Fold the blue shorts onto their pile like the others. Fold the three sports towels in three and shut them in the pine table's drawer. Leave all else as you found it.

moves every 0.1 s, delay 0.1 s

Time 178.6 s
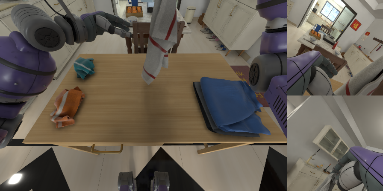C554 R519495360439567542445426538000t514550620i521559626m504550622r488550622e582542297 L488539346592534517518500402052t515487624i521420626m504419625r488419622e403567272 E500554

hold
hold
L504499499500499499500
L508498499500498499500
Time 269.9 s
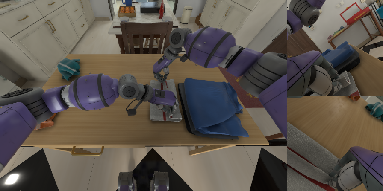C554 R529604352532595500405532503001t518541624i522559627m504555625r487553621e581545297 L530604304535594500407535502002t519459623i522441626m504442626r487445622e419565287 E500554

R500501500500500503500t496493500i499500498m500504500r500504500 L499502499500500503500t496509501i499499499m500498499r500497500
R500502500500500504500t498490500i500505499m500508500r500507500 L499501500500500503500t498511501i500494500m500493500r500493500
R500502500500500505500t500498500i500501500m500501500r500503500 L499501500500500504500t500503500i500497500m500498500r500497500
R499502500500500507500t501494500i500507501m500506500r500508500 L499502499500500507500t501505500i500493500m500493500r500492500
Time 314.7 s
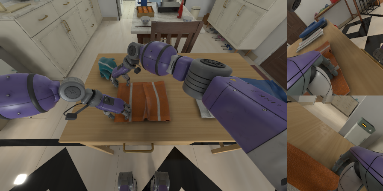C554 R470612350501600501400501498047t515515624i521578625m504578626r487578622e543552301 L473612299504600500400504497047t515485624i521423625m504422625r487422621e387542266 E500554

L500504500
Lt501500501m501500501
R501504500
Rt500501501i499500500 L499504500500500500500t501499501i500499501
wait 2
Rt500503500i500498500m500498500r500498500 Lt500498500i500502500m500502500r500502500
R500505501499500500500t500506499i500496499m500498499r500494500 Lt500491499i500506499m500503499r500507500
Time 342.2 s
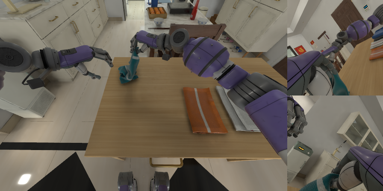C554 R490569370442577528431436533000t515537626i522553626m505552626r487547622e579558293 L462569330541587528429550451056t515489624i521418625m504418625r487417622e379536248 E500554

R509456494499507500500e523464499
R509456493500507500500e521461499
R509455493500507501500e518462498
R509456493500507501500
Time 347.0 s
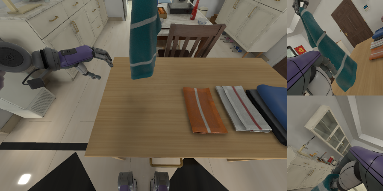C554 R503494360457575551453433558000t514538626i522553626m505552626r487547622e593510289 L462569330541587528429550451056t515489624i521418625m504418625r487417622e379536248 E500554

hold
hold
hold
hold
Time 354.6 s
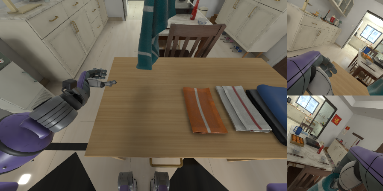C554 R514488357522591534549459577000t511539625i522551626m505553626r487547622e554483290 L465577328568542560566500425061t515492624i521415625m504415625r487415622e391575236 E500554

hold
R499500500501502502500 L501500501500498500500i500499500m500499500r500499500
R498501501503504504500 L502501501500497500500
R498501501504507506500 L503501502501496500500
R497501501505508507500 L503501502501495500500t500501500
R496501501505509508500 L504501503501494499500
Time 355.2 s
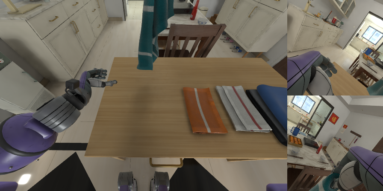C554 R513488357519591536555459573000t511539625i522551626m505553626r487547622e553484290 L465577329566542562569500427062t515492624i521415625m504414625r487414622e394578237 E500554

R496501502505509509500 L504501502500493499500e515515507
R497501502505509509500 L504501503500493500500e515513507
R496501501505509509500 L505501503501494500500i500499500m500499500r500499500e516513507
R496501501505509508500e493499499 L505501503501494500500
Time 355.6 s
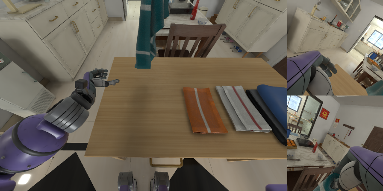C554 R512489358513590541568462562000t511540625i522551626m505553626r487547622e550485291 L466577330560541568575500434063t515492624i521414625m504414625r487414622e400584239 E500554

R496502501505509508500e494498498 L504501502500494499500
R497500501506509508500e494496497 L504501502500494499500
R497501501506509508500 L504502503501494500500t500501500
R496501501505509509500e493497497 L505501503501494500500
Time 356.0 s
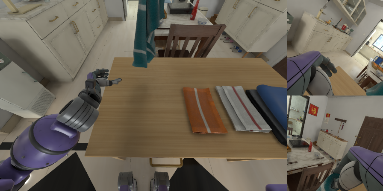C554 R510489359508588546580466550000t510540625i522551626m505554626r487547622e547484291 L468578331555540574580500441064t515492624i521414625m504414625r487413622e407590241 E500554

R496502501505509509500e493496497 L505501503501494500500
R496501501505509509500e493497497 L504501503500493500500
R496501501505508508500e493498498 L504502503500493500500t500501500i500499500m500499500r500499500
R496501501505509508500e492498497 L504501503501494499500
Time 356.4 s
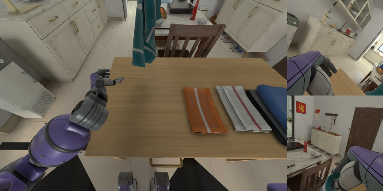C554 R508490359504586551588472539000t510540625i522550626m505554626r487547622e544483290 L469578333549539578585501447064t515493624i521414625m504413625r487413622e414594244 E500554

R496501501506509508500e492499498 L505501503501494499500
R496502501505509509500e492499498 L505501503501494500500
R496501502505509509500e492499497 L505501503500494500500
R496501501505509509500e492500498 L504501503500494500500
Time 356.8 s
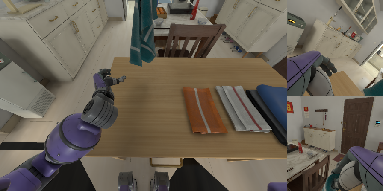C554 R506490360501582558595482524000t510540625i522550626m505554626r487547622e541482289 L471578334541538583590500456066t515494624i521413625m504413625r487412622e421597246 E500554

R496502501505508508500e492501500 L504501503501494499500
R496502501505509508500e492501499 L504501503501494499500
R496502501505509508500e491500498 L505501502500494500500t500501500i500499500m500499500r500499500
R496501501504507507500 L504501502500495500500
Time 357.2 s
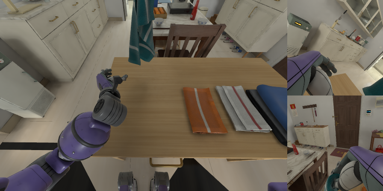C554 R505491361499578563599492512000t509540624i522550625m505554626r487547622e537483288 L472579335535538586593500463066t515494624i521413625m504413625r487412622e427599248 E500554

R498500501503505505500 L502501501500496500500
L501500501
hold
hold
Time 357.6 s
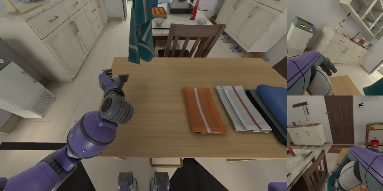C554 R504491361498574567600500503000t509540624i522549625m505554626r487547622e535483288 L473579336529538588595500469067t515494624i521412625m504412625r487411622e432601249 E500554

hold
hold
hold
hold
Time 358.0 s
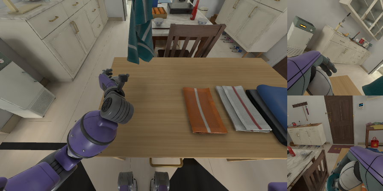C554 R504491361498574567600500503000t509540624i522549625m505554626r487547622e535483288 L473579336529538588595500469067t515494624i521412625m504412625r487411622e432601249 E500554

hold
hold
hold
hold
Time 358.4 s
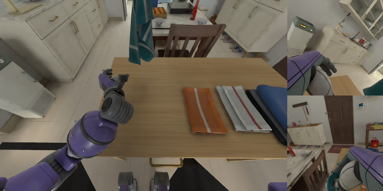C554 R504491361498574567600499503000t509540624i522549625m505554626r487547622e535483288 L473579336529538588595500469067t515494624i521412625m504412625r487411622e432601249 E500554

hold
Le492495507
Le480487518
Le473480526
Le474476528
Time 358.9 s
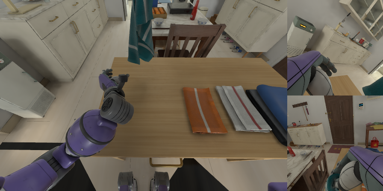C554 R504491361498574567600500503000t509540624i522549625m505554626r487547622e535483288 L474579336529537588595500469067t515494624i521412625m504412625r487411622e428598252 E500554

R500500500 Le477475527
Le479473527
Le484477522
hold
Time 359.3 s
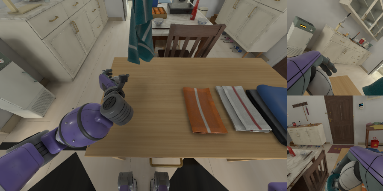C554 R504491361498574567600499503000t509540624i522549625m505554626r487547622e535483288 L473579336529537588595500469067t515494624i521412625m504412625r487411622e419588264 E500554

hold
hold
L501499500
L504496501
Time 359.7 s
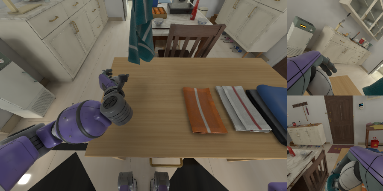C554 R504491361498574567600499503000t509540624i522549625m505554626r487547622e535483288 L473579336529538588595500469067t515494624i521412625m504412625r487411622e417585266 E500554

L507492502500499500500t500501500i500499500
L512487503499497500500e524509508
L514485505498496501500m500499500r500499500e533512508
L516487507498497501500e536512507
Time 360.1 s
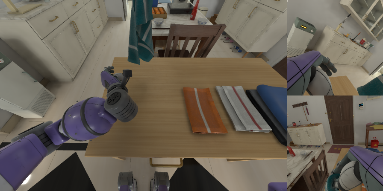C554 R504491361498574567600499503000t509540624i522549625m505554626r487547622e535483288 L477575337527538588596500471068t515495624i521411625m504412625r487411622e422586269 E500554

L517489508498496500500t500501500i500499500r500499500e536510506
L518493508500496500500m500499500e536509504
L519495509501495500500t500502500m500499500r500499500e536507503
L519497511502495500500e533504505
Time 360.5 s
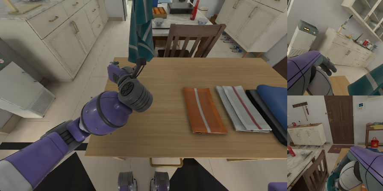C554 R504491361498574567600499503000t509540624i522549625m505554626r487547622e535483288 L484571340522540589597500476070t515496624i521411625m504411625r487410622e436591271 E500554

L520498513502494499500i500499500m500499500r500498500e530499508
L516499515502495499500
L512500516502496500500
L508501517502497500500
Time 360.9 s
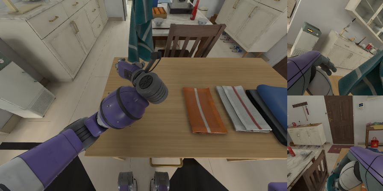C554 R504491361498574567600499503000t509540624i522549625m505554626r487547622e535483288 L490571345516538591599500483072t515497624i521410625m504410625r487409622e448591274 E500554

L506503518502497500500
L504504520502498499500
L503505520
L502505517501499500500e503495506
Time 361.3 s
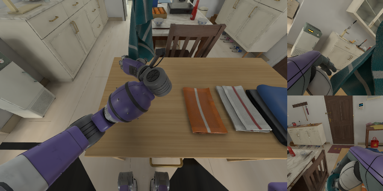C554 R504491361498574567600499503000t509540624i522549625m505554626r487547622e535483288 L493572354512535593599500488072t515497624i521410625m504410625r487408622e453589276 E500554

L501504512501499500500
L501502507
hold
hold
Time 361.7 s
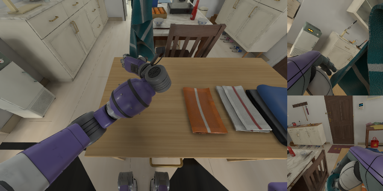C554 R504491361498574567600499503000t509540624i522549625m505554626r487547622e535483288 L493573359511534593599500489072t515497624i521410625m504410625r487408622e454588278 E500554

hold
hold
hold
hold
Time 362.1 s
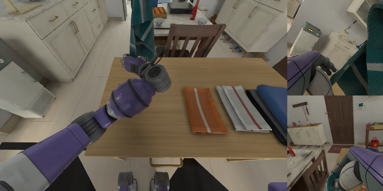C554 R504491361498574567600499503000t509540624i522549625m505554626r487547622e535483288 L493573359511534593599500489072t515497624i521410625m504410625r487408622e455588278 E500554

hold
hold
Lt500499500i500501500m500501500r501502500
hold
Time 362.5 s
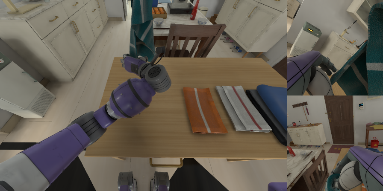C554 R504491361498574567600499503000t509540624i522549625m505554626r487547622e535483288 L493573359511534593599500489072t515497624i521410625m504410625r487408622e455588278 E500554

Lr500505500
Lt501489500i499507500m500503500r500506500
Lt500498500i500503500m500502500r500501500
Lt500491500i500506500m500503500r500504500
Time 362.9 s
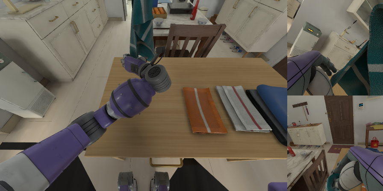C554 R504491361498574567600499503000t509540624i522549625m505554626r487547622e535483288 L493573359511534593599500489064t515492624i521414625m504412625r488414622e455588278 E500554

Lt501481498i500511500m500508500r500506500
Lt500499500i500502500m500504500r500503500
Lt500504500
hold
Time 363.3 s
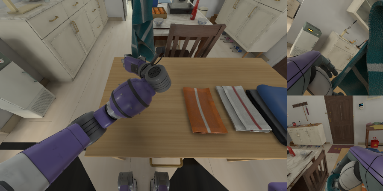C554 R504491361498574567600499503000t509540624i522549625m505554626r487547622e535483288 L493573359511534593599500489048t515482624i521420625m504418625r488418622e455588278 E500554

hold
hold
Lt500499500i500501500r500504500
Lt500491500i500505500m500502500r500506500
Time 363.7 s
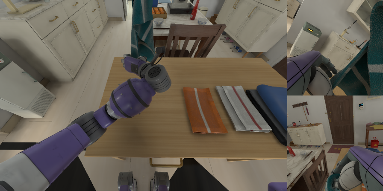C554 R504491361498574567600499503000t509540624i522549625m505554626r487547622e535483288 L493573359511534593599500489057t515489624i521417625m504417625r488417622e455588278 E500554

L499500500t500498500i500502500m500501500r500501500
Lt500494500i500504500m500502500r500502500
Lt501484497i500510499m500506499r500504500
Lt500499500i500503500m500504500r500502500
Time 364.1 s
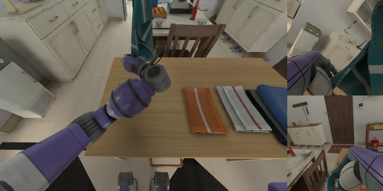C554 R504491361498574567600499503000t509540624i522549625m505554626r487547622e535483288 L493573359511534593599500489050t515485624i521420625m504418625r488420622e454588278 E500554

Lt500497500i500503500m500502500r500503500
Lt499508501i500497501m500501501r500499500
Lt500501500i500501500m500504500r500502500
Lt500493499i500504499m500502500r500505500
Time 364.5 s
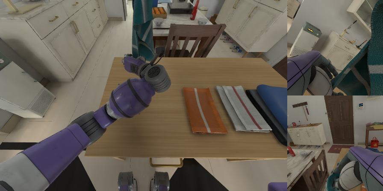C554 R504491361498574567600499503000t509540624i522549625m505554626r487547622e535483288 L493573359511534593599500489042t515480624i521424625m504422625r488423622e454588278 E500554

Lt501481496i499511498m500504499
Lt502475494i499514498m500505499r500504500
Lt503471490i499517496m501509498r500503500
Li500513496m501509498r500505500
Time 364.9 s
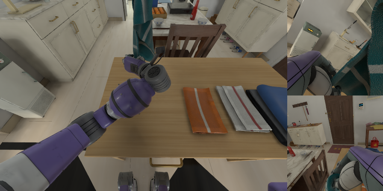C554 R504491361498574567600499503000t509540624i522549625m505554626r487547622e535483288 L493573359511534593599500489013t516461620i520437623m504428624r488429622e454588278 E500554

Lt501488496i500510498m500508499r500506500
Lt500495499i500507499m500504500r500506500
L500500501t501489496i500512497m500505500r500505500
Lt501491497r500505500
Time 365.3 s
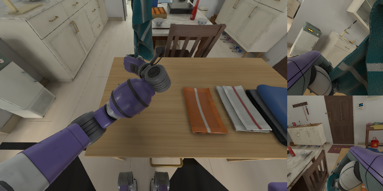C554 R504491361498574567600499503000t509540624i522549625m505554626r487547622e535483288 L493573359511534593599500489002t517455619i521439624m504436623r488435622e454588278 E500554

Lt501485494i499515495m500505499r500504500
Lt501486494i499515495m500504499r500503500
Lt502477487i499522492m500507498r500503500
Lt503474484i499524490m500508497
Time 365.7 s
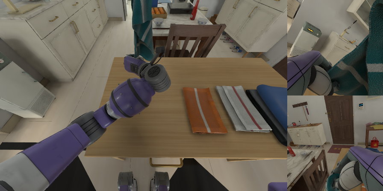C554 R504491361498574567600499503000t509540624i522549625m505554626r487547622e535483288 L493573359511534593599500489000t517454620i521438625m504440623r488440622e454588278 E500554

Lt503473483i499525489r500502500
Lt504474484m500508497r500502500
Lt505475485i493519491m501509497r500503500
Lt508476485i499522490
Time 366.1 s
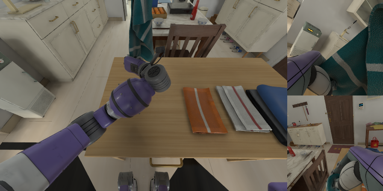C554 R504491361498574567600499503000t509540624i522549625m505554626r487547622e535483288 L493573359511534593599500489000t511450618i519442624m503440624r488443622e454588278 E500554

Lt509475485i500523489m501511495
Li499524489m500512495r500501500
Lr500501500
Lt508474484
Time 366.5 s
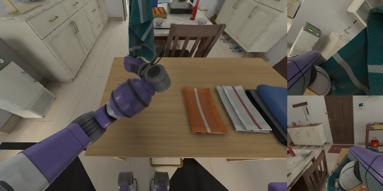C554 R504491361498574567600499503000t509540624i522549625m505554626r487547622e535483288 L493573359511534593599500489000t512450618i522443625m504439624r488445622e454588278 E500554

Lm501512495r500501500
hold
Li499524488m501513495
hold
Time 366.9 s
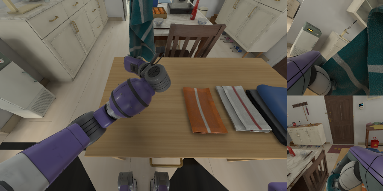C554 R504491361498574567600499503000t509540624i522549625m505554626r487547622e535483288 L493573359511534593599500489000t511450619i521443625m503439625r488446622e454588278 E500554

hold
Lr500501500
Li498525488
hold
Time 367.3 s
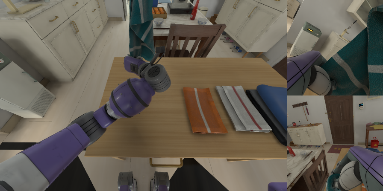C554 R504491361498574567600499503000t509540624i522549625m505554626r487547622e535483288 L493573359511534593599500489000t512450619i521443625m503440625r488446622e454588278 E500554

R501500500 L499500500500501501500t509473483
R505502500500497499500 L495500500499503503500
R510504499499493496500 L491499500498505505500m502513494
R516507499499490494500 L486498500497508508500
